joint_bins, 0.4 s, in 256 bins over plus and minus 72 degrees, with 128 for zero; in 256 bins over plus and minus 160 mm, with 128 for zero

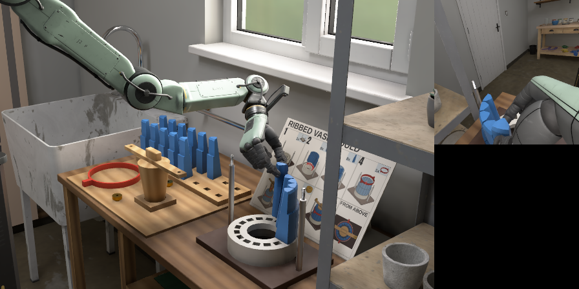R joints 29 40 49 -50 -106 160, 512 -464 223, 1 -65 -76, -100 1 -2, 10, tips 20 35 148, 22 74 150, 8 54 76, -14 51 67. Torso joints 771. Camera -701 -1155 814, 75 56 -35, 59 -80 0

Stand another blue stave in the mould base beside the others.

129 134 114 130 128 137 0 128 128 128 128 128 128 128 128 128 128 128 128 128
